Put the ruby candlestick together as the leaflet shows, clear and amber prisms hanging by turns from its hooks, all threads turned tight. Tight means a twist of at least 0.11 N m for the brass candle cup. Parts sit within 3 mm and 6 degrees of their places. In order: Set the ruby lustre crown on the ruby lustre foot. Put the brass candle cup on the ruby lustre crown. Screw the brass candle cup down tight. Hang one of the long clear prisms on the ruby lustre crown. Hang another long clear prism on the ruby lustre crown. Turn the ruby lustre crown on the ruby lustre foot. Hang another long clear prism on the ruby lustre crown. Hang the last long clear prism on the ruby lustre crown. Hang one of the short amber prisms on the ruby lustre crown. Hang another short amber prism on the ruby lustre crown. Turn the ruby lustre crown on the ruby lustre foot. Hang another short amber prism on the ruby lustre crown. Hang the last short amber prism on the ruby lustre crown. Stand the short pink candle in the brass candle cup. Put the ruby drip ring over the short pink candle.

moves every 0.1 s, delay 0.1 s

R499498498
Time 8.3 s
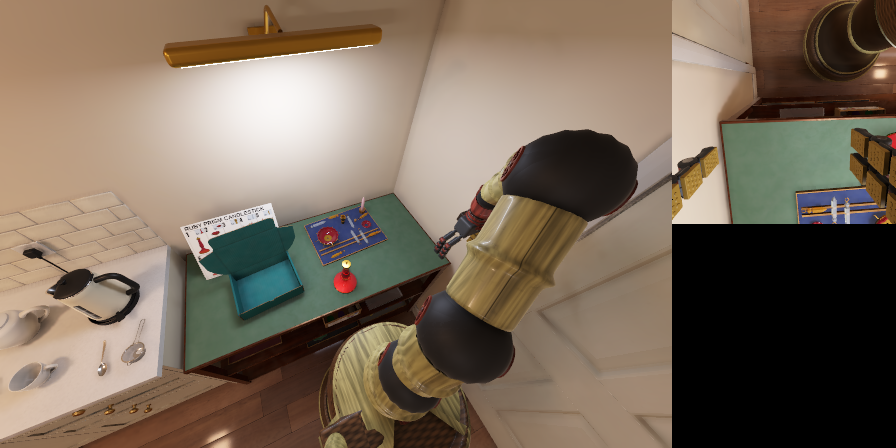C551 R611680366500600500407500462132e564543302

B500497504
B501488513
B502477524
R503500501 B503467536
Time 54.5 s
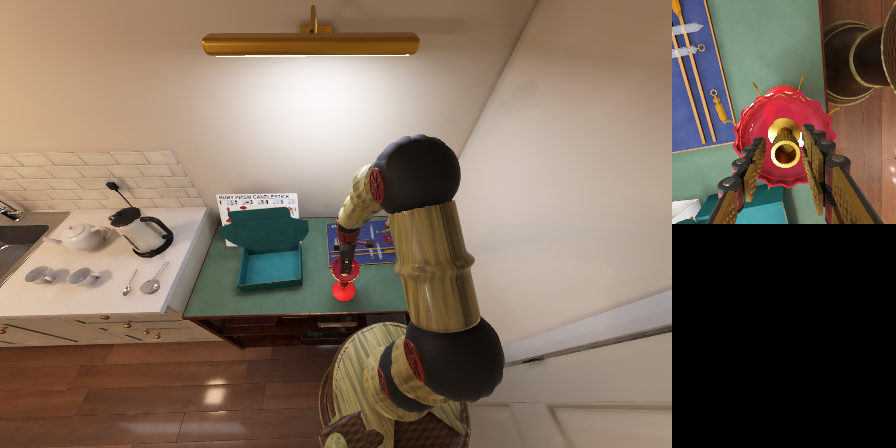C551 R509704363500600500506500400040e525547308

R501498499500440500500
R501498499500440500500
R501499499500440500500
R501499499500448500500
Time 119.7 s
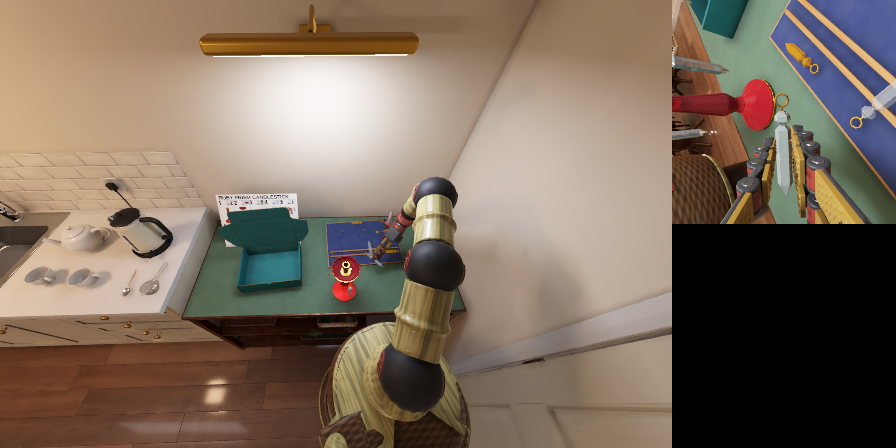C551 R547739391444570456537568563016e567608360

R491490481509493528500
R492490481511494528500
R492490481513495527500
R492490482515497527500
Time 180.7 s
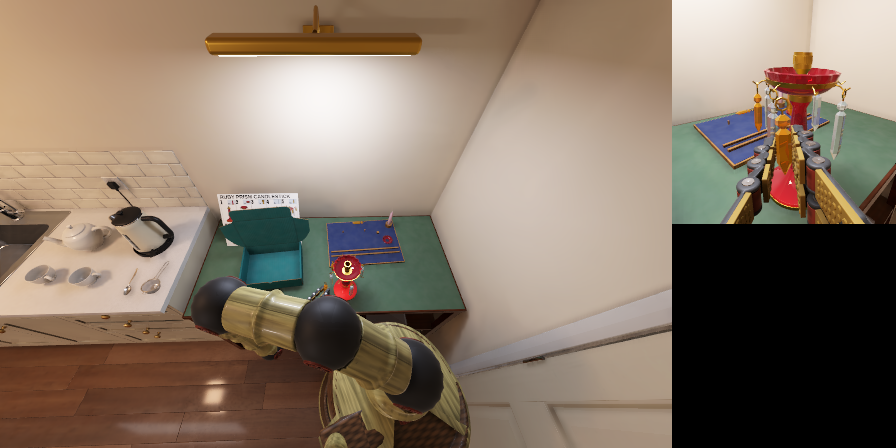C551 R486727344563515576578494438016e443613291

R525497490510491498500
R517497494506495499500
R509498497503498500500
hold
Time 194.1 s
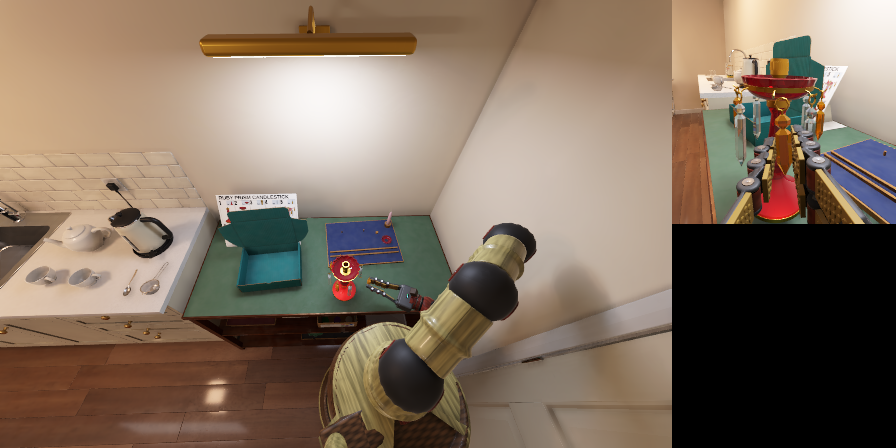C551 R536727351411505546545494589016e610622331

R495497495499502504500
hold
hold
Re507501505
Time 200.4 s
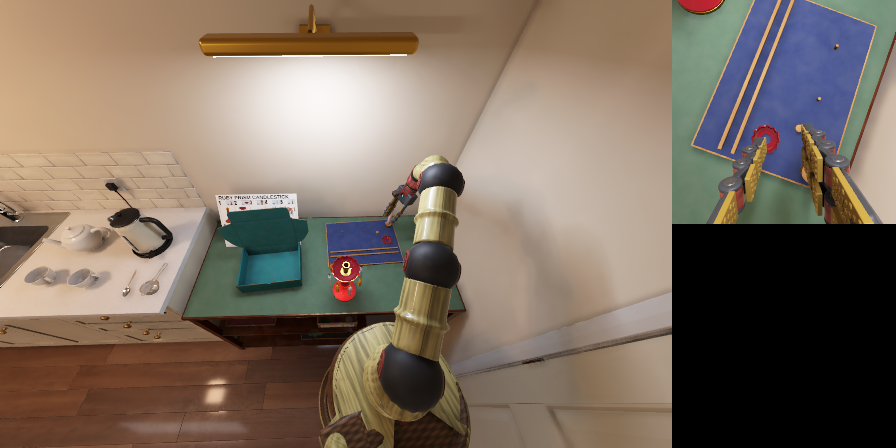C551 R571720443473596493454493588039e565598362

R512510534506494484500
R510508523504496487500
R507505513503497491500
R503503503
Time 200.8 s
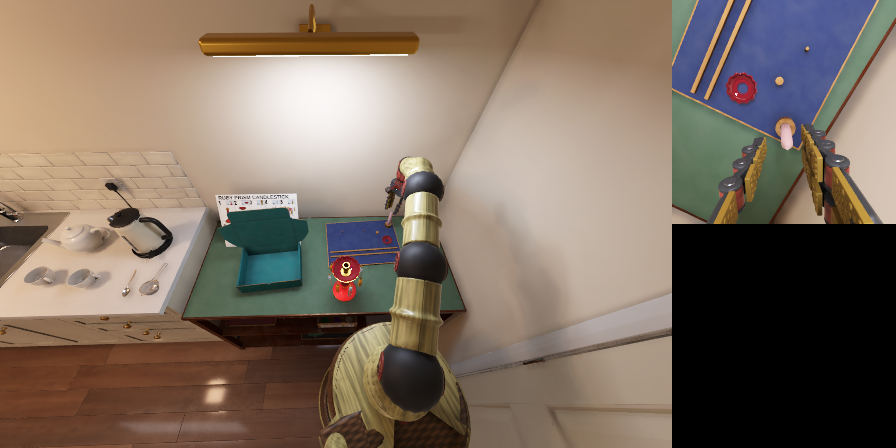C551 R577724459496600499445499583039e559609367

R501501498
hold
hold
hold
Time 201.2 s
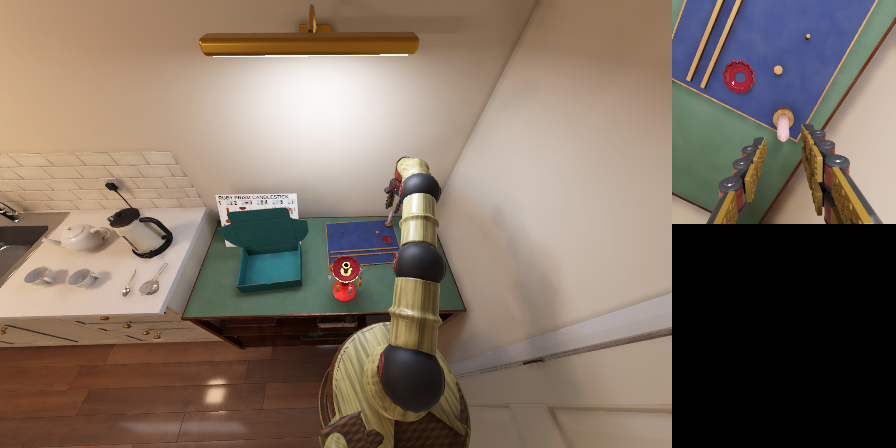C551 R578725461500600500443500582039e558610368

hold
R500503498
R501508497
R501518497
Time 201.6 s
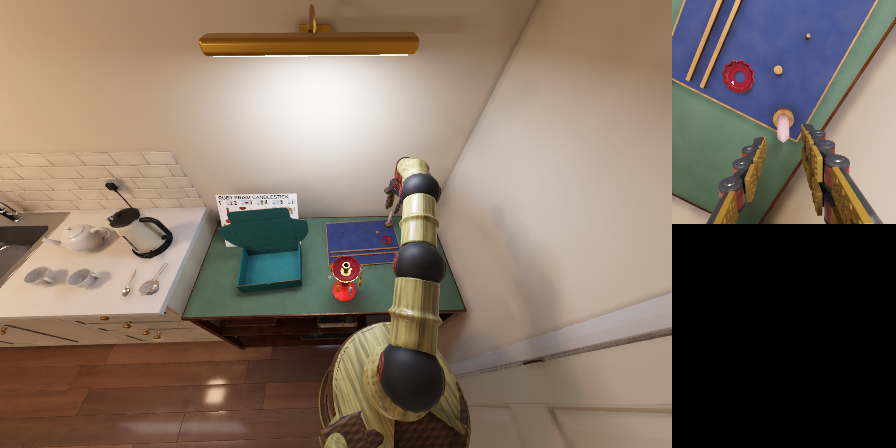C551 R578726461500600500443500582039e558611368

R501525498
R500531498
R500532498
R499530498
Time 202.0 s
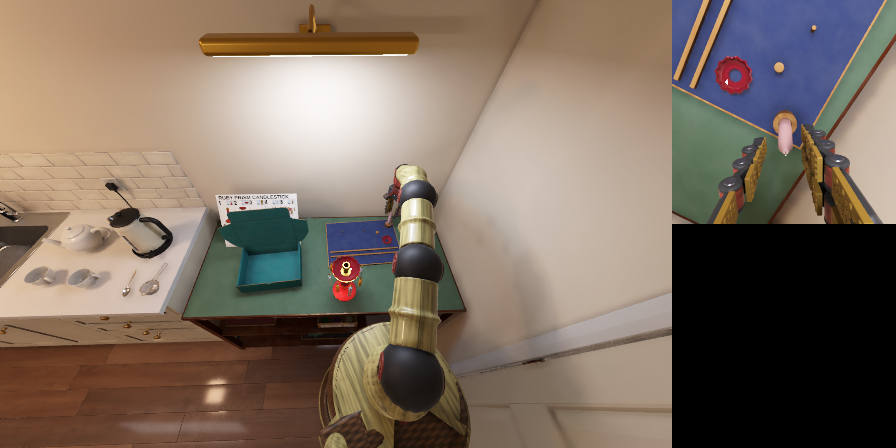C551 R578737461500600500443500582039e559619369

R499525498
R499517498
R499510497
hold
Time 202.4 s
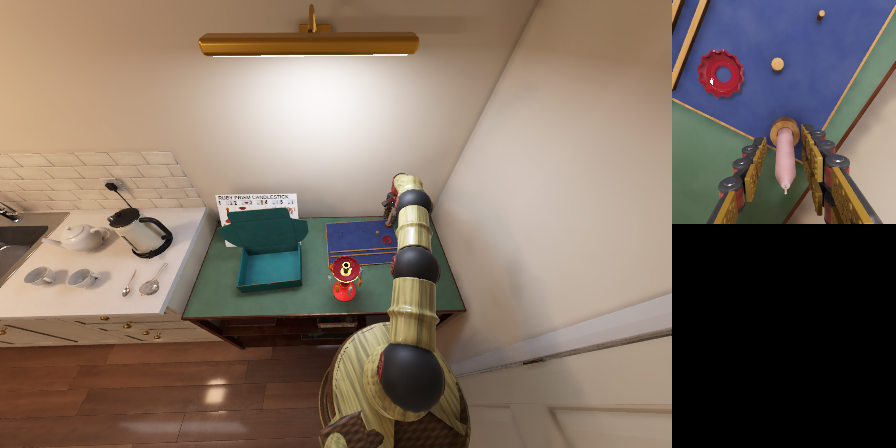C551 R578749461500600500443500582039e559629370

hold
hold
R500498498500500500461
hold
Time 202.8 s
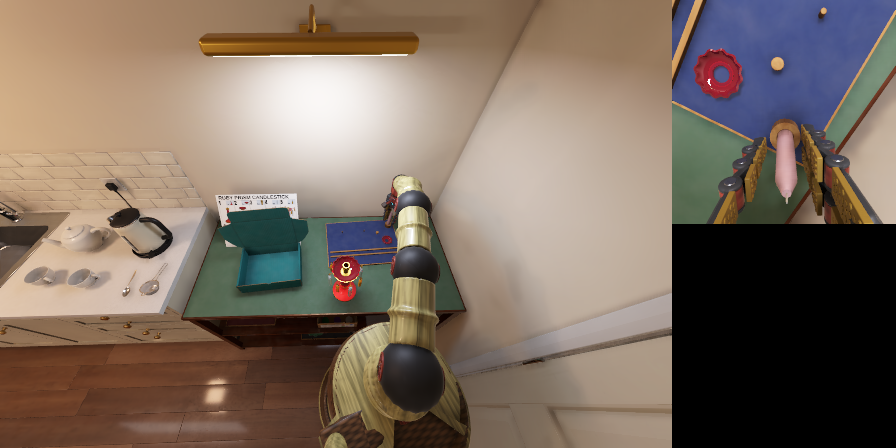C551 R578750461500600500443500582039e559629370

hold
hold
hold
R499498498
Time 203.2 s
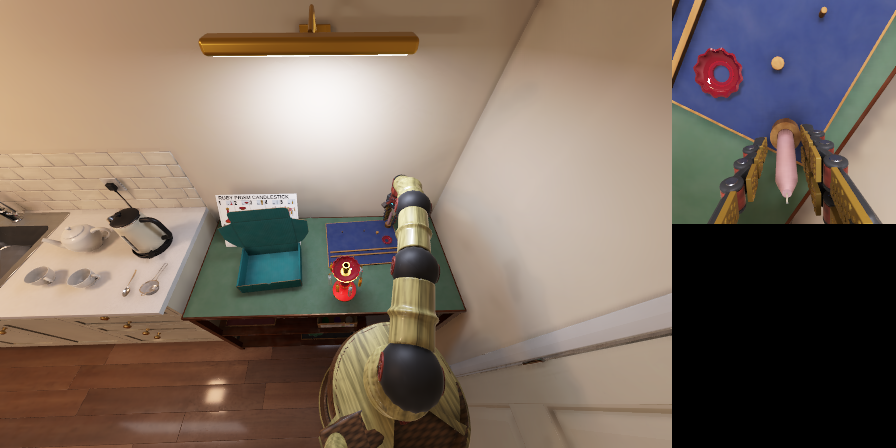C551 R578750461500600500443500582035e559630370

hold
hold
hold
hold
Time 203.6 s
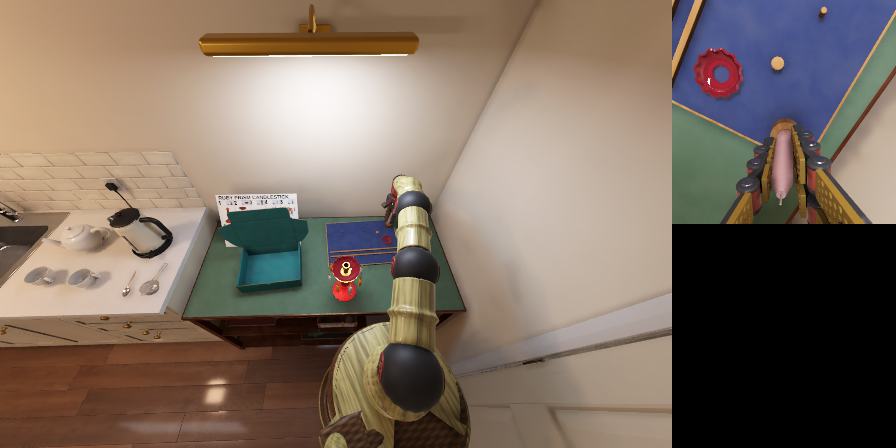C551 R578750461500600500443500582016e559630371

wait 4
R499497498
hold
hold
hold
R499495498
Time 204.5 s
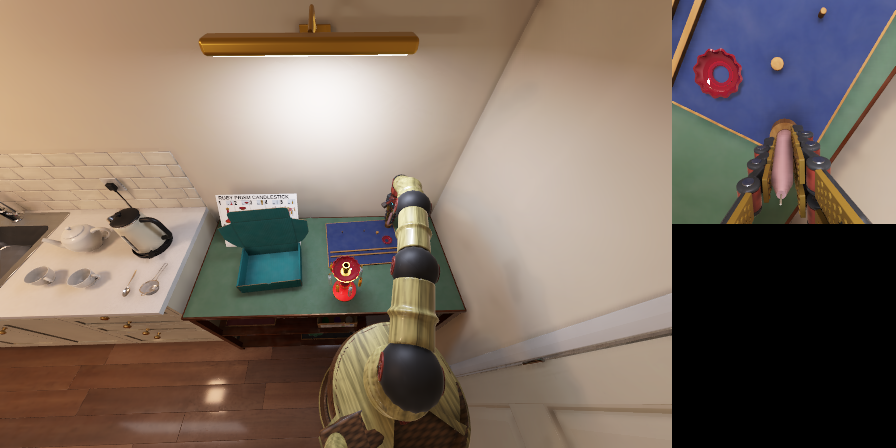C551 R578750461500600500443500582016e559630370

R499491498
R499486497
R498483496
R495478491500498500500
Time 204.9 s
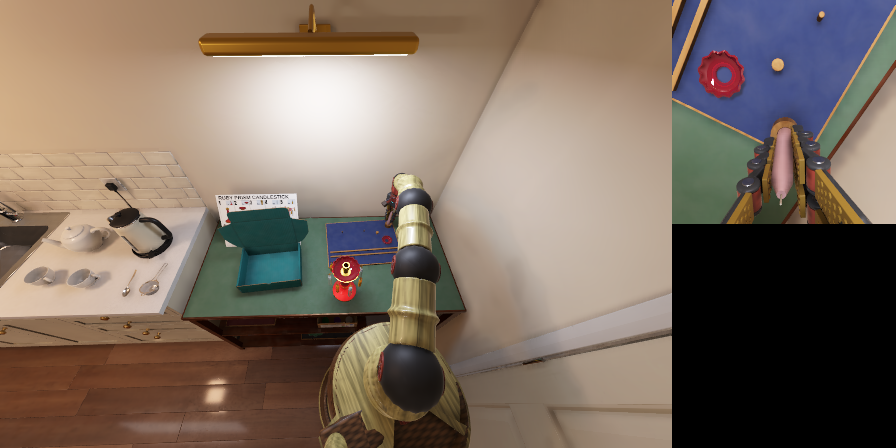C551 R578747461500600500443500582016e559627370

R490476484499496500500
R484473476500495500500
R479473469500493500500
R475472463499492500500
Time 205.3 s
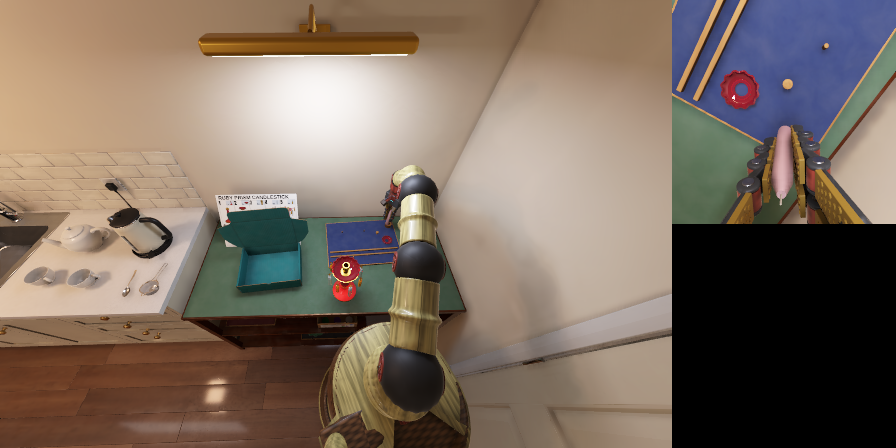C551 R573737453500600501438499579016e557612367

R473472460499491500500
R473471460499492500500
R473471460498492500500
R473470461498493500500
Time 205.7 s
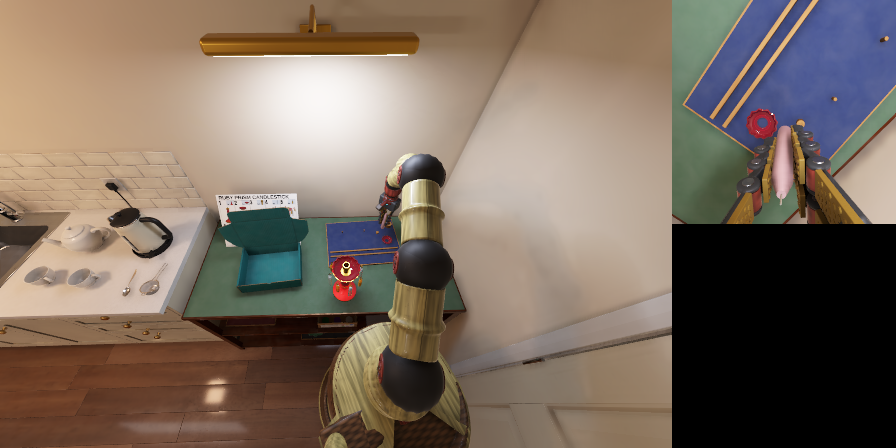C551 R562726437501600501429499570016e551589359

R473469462499493501500
R473469461499494501500
R474469461499494500500
R473470461499495500500
